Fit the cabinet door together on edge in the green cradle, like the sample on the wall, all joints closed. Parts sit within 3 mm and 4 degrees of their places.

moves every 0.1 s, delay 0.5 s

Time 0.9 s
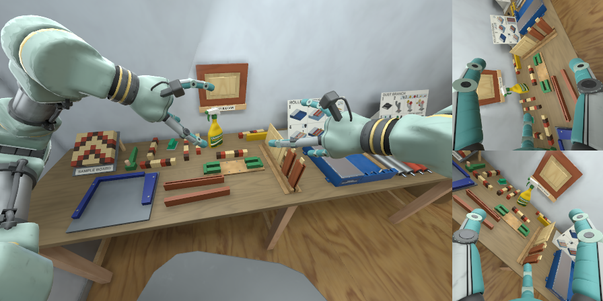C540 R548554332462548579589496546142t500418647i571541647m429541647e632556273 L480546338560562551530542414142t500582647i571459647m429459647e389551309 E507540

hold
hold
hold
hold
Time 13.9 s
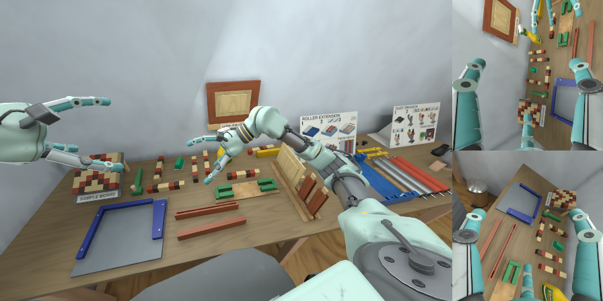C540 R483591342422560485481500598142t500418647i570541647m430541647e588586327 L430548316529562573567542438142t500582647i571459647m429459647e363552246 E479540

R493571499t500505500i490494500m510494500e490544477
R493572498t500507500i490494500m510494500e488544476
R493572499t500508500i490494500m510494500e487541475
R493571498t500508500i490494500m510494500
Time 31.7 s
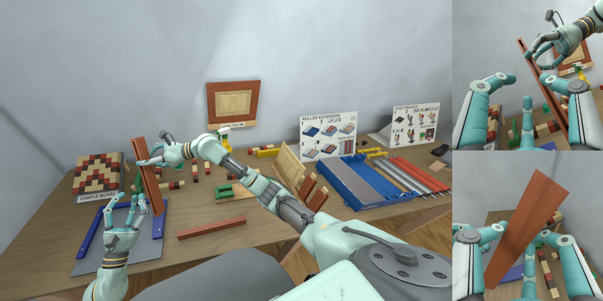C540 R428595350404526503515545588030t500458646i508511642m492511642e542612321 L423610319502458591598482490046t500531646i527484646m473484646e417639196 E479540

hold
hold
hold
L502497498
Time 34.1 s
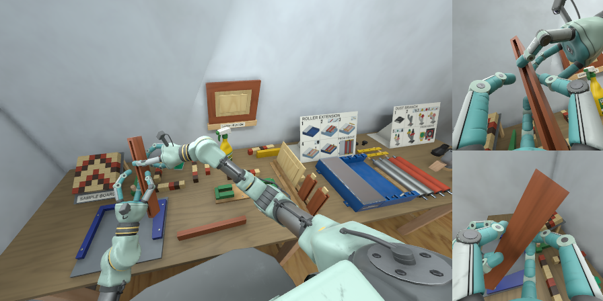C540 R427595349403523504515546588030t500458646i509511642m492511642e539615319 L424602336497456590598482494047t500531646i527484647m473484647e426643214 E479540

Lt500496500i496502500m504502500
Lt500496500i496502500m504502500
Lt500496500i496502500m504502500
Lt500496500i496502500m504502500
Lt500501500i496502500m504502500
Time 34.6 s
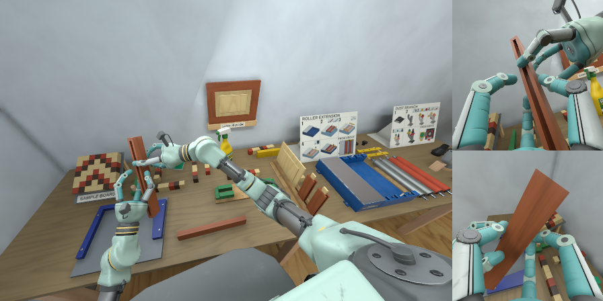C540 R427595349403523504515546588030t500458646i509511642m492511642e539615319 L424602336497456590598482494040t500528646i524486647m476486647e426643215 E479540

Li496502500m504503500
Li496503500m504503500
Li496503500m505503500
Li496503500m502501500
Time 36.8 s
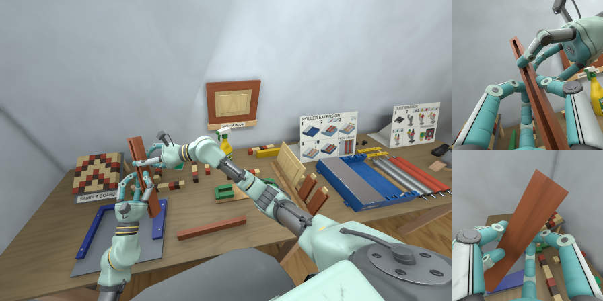C540 R427595349403523504514546588031t500457646i508511642m492511642e539615319 L424602337497456590598482494011t500524646i505494643m494494643e426643215 E479540

Rt500483500i533514503m464515503
Rt500488500i528512502m471512502 Li488520486m514519486
Rt500497500i516506501m484506501
Rt500504500 L501498499
Rt500506500 Lt500472484i489521486m513520486
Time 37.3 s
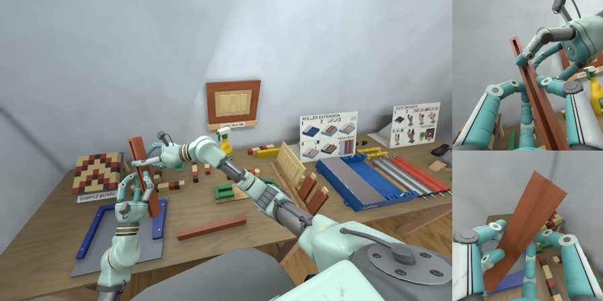C540 R427594349403523504515546588041t500452646i513513643m487514643e539615319 L424602336497456590598482494011t500524646i505494643m494494643e426643215 E479540

R502499499t500507500
R506498499 Li490521487m512520487
R512496498
R520494498
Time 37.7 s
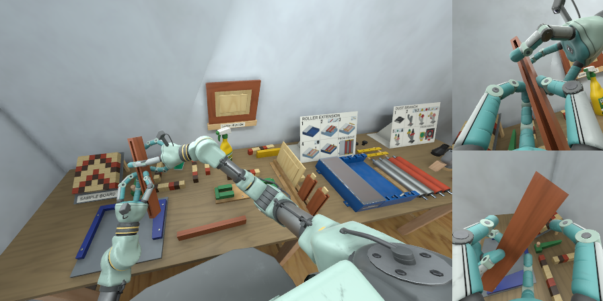C540 R427594349403523504515546588092t500439646i543526646m456526646e539615319 L424602336497456590598482494011t500524646i505494643m494494643e426643215 E479540

R527492498 Li491521488m511520488
R538490497
R546488497
R551487497 Lt500471483i492521488m509520488
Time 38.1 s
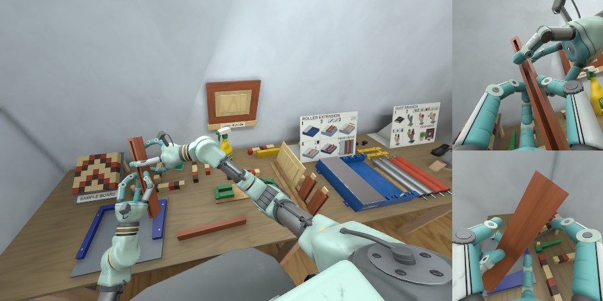C540 R427595349403523504515546588090t500446646i545526646m455526647e539615319 L424602336497456590598482494011t500524646i506495643m494495643e426643215 E479540

R550487497
R541488497e535495500
R531490497
R519493498 Lt500470483i492520489m508520488
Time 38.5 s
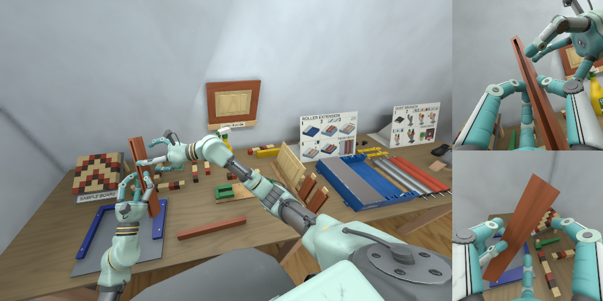C540 R436592349403523504515546588089t500447646i545526646m455526647e549615320 L424602336497456590598482494011t500525646i506495643m494495643e426643215 E479540

R509497498
hold
hold
hold
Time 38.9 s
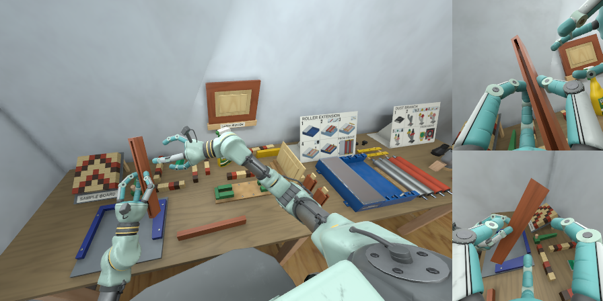C540 R449589348403523504515546588089t500447646i545526646m455526647e560613320 L424602336497456590598482494011t500525646i506495643m494495643e426643215 E479540

L503500493497502501500
L504503486494503502500
L503506480489505505500
L500507477486507507500
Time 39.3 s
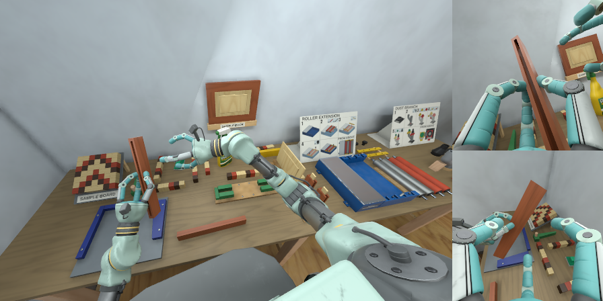C540 R453588348403523504515546588089t500447646i545526646m455526647e564613320 L424602336497456590598482494011t500525646i506495643m494495643e426643215 E479540

L494508477483509508500
L488508479481510509500
L482511485480510509500
L478514492480510510500
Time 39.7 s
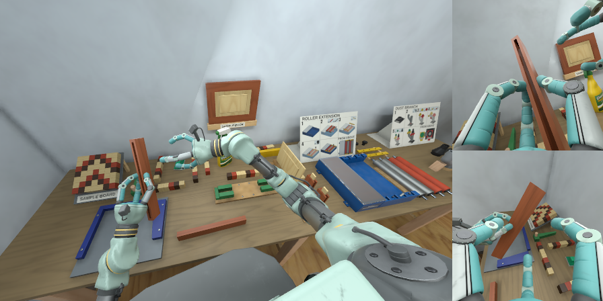C540 R453588348403523504515546588089t500447646i545526646m455526647e564613320 L425603334500461592598483493011t500525646i506495643m494495643e425643211 E479540

L476524506481510509500
L476534518482509508500
L480541527486507506500t500469482i493520490m508520489
L486543530489505505500
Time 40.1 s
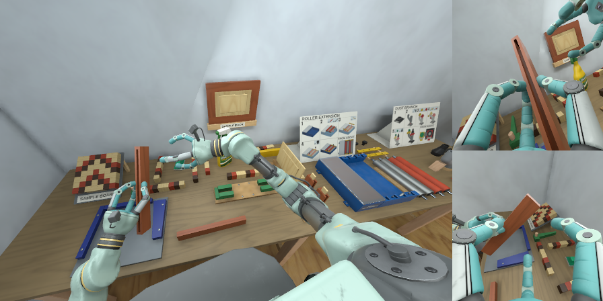C540 R453588348403523504515546588089t500447646i545526646m455526647e563613320 L423606328510477597599489487011t500525646i506495643m494495643e419641205 E479540

L493536526493503504500
L498527520495502503500
L500516512
hold
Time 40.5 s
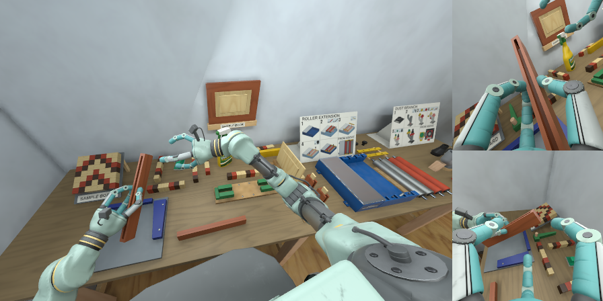C540 R453588348403523504515546588089t500447646i545526646m455526647e564613320 L417615331522498598597495478011t500525646i506495643m494495643e401632204 E479540

hold
hold
hold
hold
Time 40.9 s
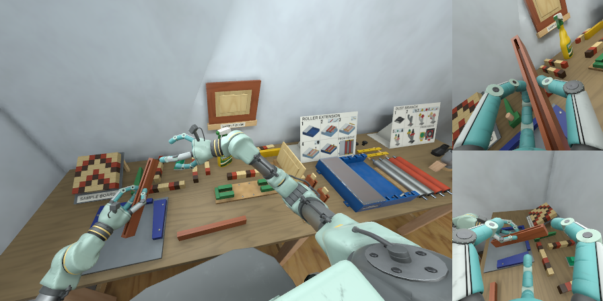C540 R453588348403523504515546588089t500447646i545526646m455526647e564613320 L414627338526507596597497475011t500525646i506495643m494495644e391626211 E479540

B500500494
B500500485
B500500472
B500500461
B501499450
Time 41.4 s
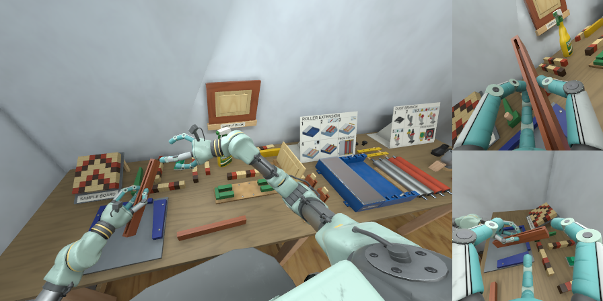C540 R453588348403523504515546588089t500447646i545526646m455526647e564613320 L414628340526508596597497474011t500525646i506495643m494495644e390625213 E479540

B501499441
B501499432
B500500425
B500500419
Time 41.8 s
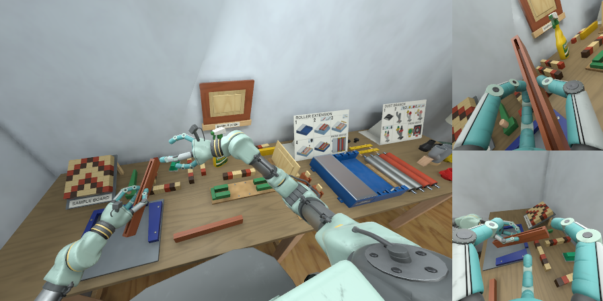C540 R454588348403523504515546588089t500447646i545526646m455526647e563613321 L414628340526507596597497474011t500525646i506495643m494495644e390625211 E479540

B500500416
B501499413
B501499413
B501499414
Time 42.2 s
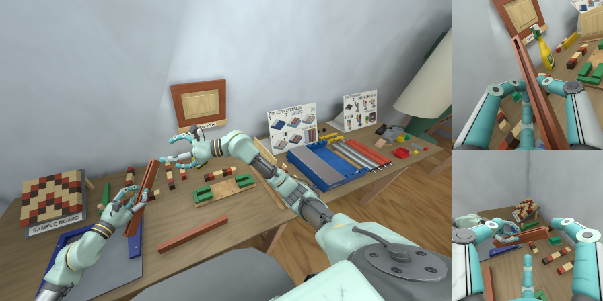C540 R453588348403523504515546588089t500447646i545526646m455526647e561613321 L414628340526508596597497474011t500525646i506495643m494495644e390625210 E479540

B500499417
B500499422
B500500428
B500500436
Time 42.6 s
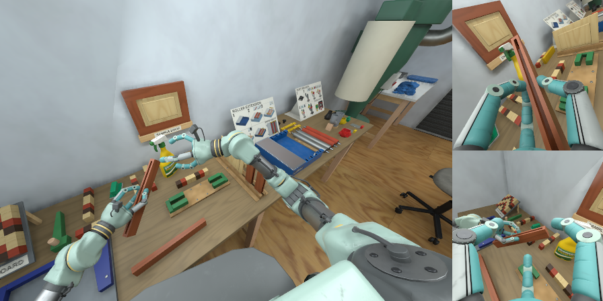C540 R454588348403523504515546588089t500447646i545526646m455526647e561613322 L414628340526507596597497474011t500525646i506495643m494495644e391625209 E479540

B500500445
B501500455
B501500466
B500500478
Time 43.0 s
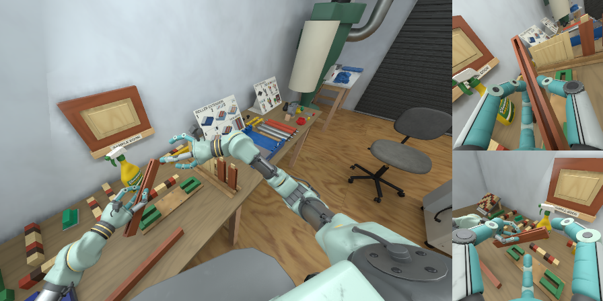C541 R453588348403523504514546588089t500447646i545526646m455526647e561613321 L414628339526508596597497474011t500525646i506495643m494495644e390625210 E479540

B500499490
hold
hold
hold
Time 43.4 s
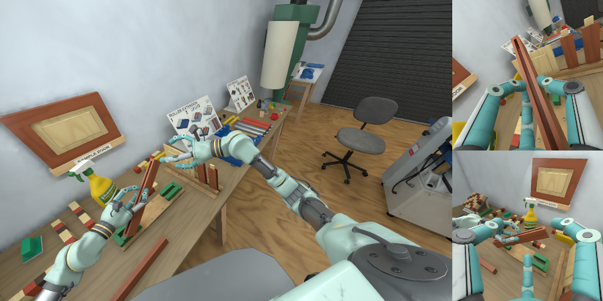C540 R453588348403523504515546588089t500447646i545526646m455526647e562613321 L414628340526508596597497474011t500525646i506495643m494495644e390625211 E479540

hold
L500502499497502502500
L500507499494503503500
L498512500489506506500
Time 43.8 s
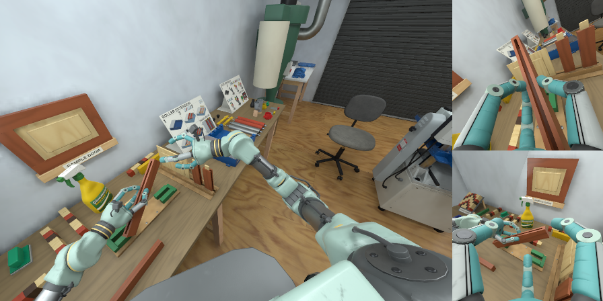C540 R453588348403523504515546588089t500447646i545526646m455526647e564613320 L414628340526508596597497474011t500525646i506495643m494495644e390625213 E479540

L498516501485508507500
L495518501482510509500
L494520502480511510500
L492525503479511510500
L490530505479511510500
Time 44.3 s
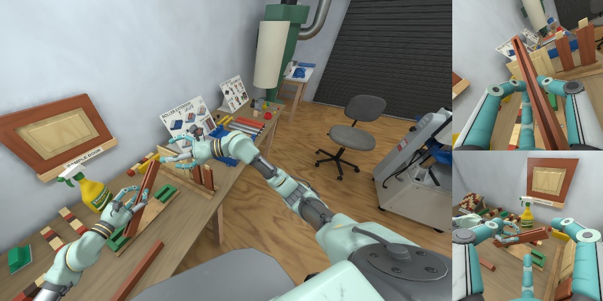C540 R453588348403523504515546588089t500447646i545526646m455526647e564613320 L414629340527510596596498473011t500525646i506495643m494495644e389624213 E479540

L487535506480510510500
L485536508483509509500
L485533507486507507500
L487526506489506505500
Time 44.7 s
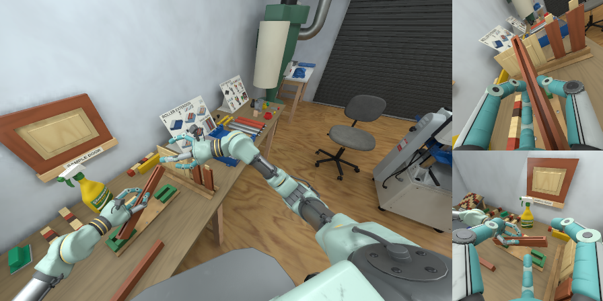C540 R453588348403523504515546588089t500447646i545526646m455526647e564613320 L413636340535531589593501463011t500525646i506495643m494495644e378613220 E479540

L492516503
hold
hold
L501499499
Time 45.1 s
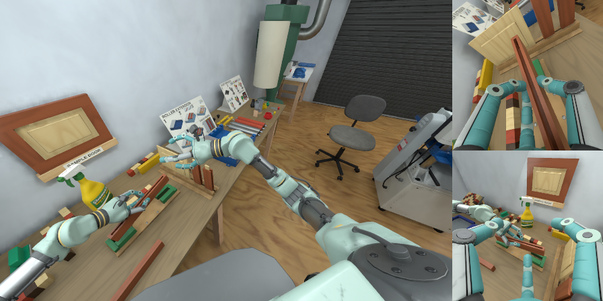C540 R453588348403523504515546588089t500447646i545526646m455526647e564613320 L410646342539550577589502454011t500525646i506495643m494495644e375607227 E479540

hold
hold
hold
hold
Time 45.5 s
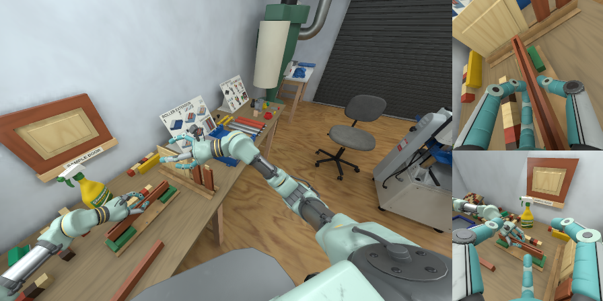C540 R454588348403523504515546588089t500447646i545526646m455526647e564613319 L406654343541558570586501449011t500525646i506495643m494495644e376605232 E479540

hold
L501499499500500501500
L502501500499500501500
L502504501499500502500
L502505501
L501506500499500501500
L501506500
L501506499
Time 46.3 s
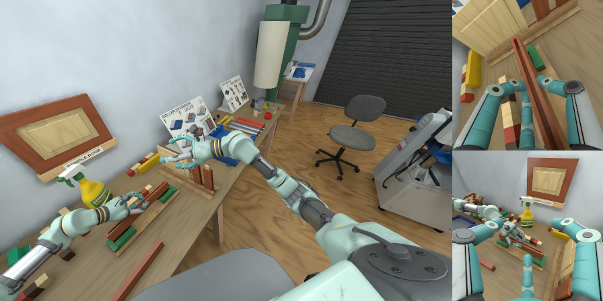C540 R454588348403523504515546588089t500447646i545526646m455526647e564613320 L406654343540559570586501449011t500525646i506495643m494495644e376605233 E479540

L501506499
L501506499
L501506499
L501506499
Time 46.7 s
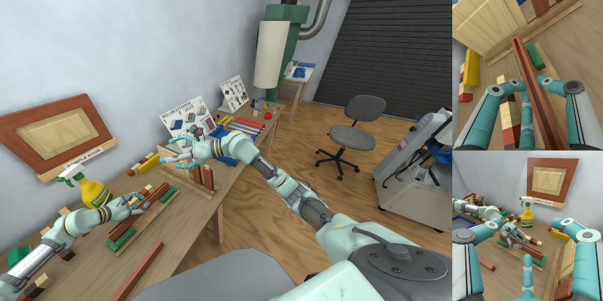C540 R454588348403523504515546588089t500447646i545526646m455526647e564613320 L406656344540560570586502449011t500525646i506495643m494495644e376606234 E479540

L501506499
L501506499
L501506499
L501506499
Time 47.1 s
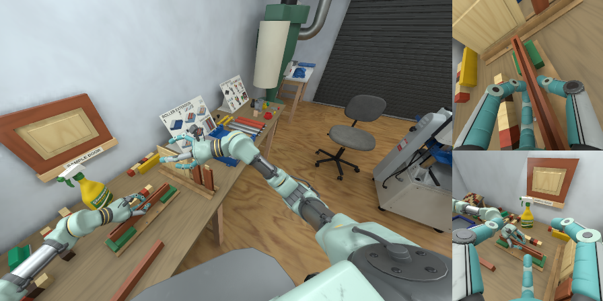C540 R454588348403523504515546588089t500447646i545526646m455526647e564613320 L406659344540560569586501449011t500525646i506495643m494495644e377607234 E479540

L501506499
L501506499
L501506499
L501506499
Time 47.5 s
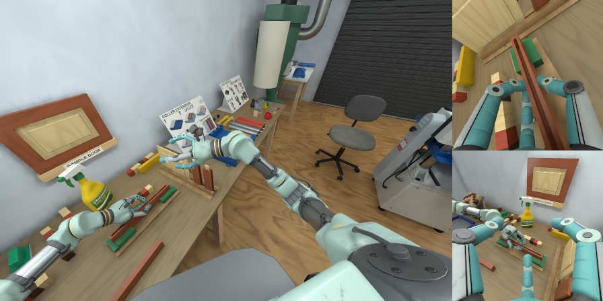C540 R454588348403523504515546588089t500447646i545526646m455526647e564613320 L406661344540560569586501449011t500525646i506495643m494495644e378608234 E479540

L501506499
L501506498
L501499500500500500500
hold
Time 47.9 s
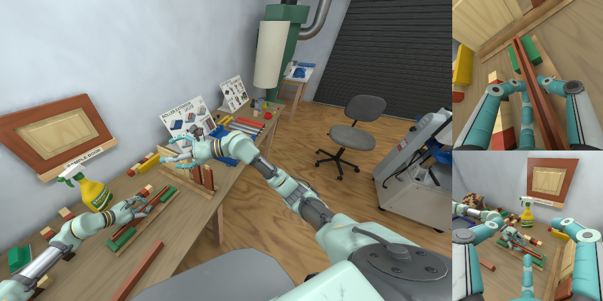C540 R454588348403523504515546588089t500447646i545526646m455526647e564613320 L406664344540560569586501449011t500525646i506495643m494495644e379609235 E479540

hold
hold
L501499499
hold
